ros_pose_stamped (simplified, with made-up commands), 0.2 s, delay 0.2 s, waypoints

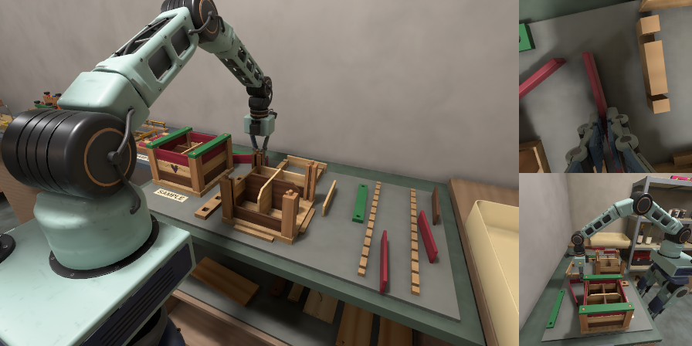R 655 51 55, 0 0 -100, 7 -100 0, 7. Base. Camera -140 -348 496, 78 40 -48, 45 -90 -1
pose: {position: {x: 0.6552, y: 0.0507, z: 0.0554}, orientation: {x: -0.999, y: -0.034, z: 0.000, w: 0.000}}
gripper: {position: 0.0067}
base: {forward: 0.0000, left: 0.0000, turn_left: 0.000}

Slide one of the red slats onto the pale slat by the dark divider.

pose: {position: {x: 0.6552, y: 0.0507, z: 0.0624}, orientation: {x: -1.000, y: -0.029, z: -0.002, w: 0.000}}
gripper: {position: 0.0041}
base: {forward: -0.0001, left: -0.0002, turn_left: 0.000}
